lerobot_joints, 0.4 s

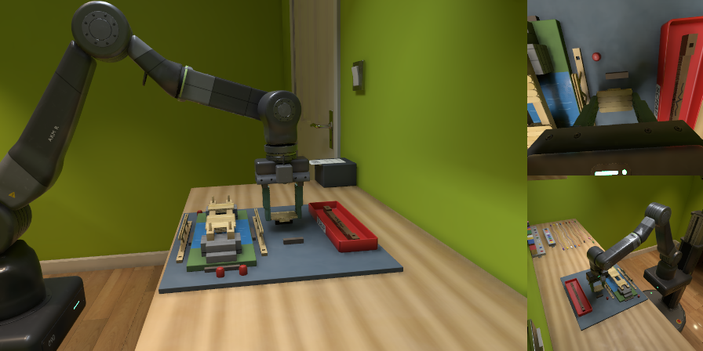R joints -8 43 65 0 72 -82, 646 16 895, 0 0 -100, 100 0 0, 56. Torso joints 348. Base. Camera 529 -765 1148, 10 97 -21, 99 -11 -4
{"j1.pos": -7.9, "j2.pos": 42.5, "j3.pos": 65.5, "j4.pos": 0.2, "j5.pos": 71.8, "j6.pos": -82.1, "grip.pos": 51, "t1.pos": 347.9, "forward.pos": 0.0, "left.pos": 0.0, "turn_left.pos": 0.0}

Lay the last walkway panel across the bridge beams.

{"j1.pos": -8.9, "j2.pos": 30.9, "j3.pos": 78.2, "j4.pos": 0.2, "j5.pos": 70.8, "j6.pos": -81.1, "grip.pos": 42, "t1.pos": 347.9, "forward.pos": 0.0, "left.pos": 0.0, "turn_left.pos": 0.0}
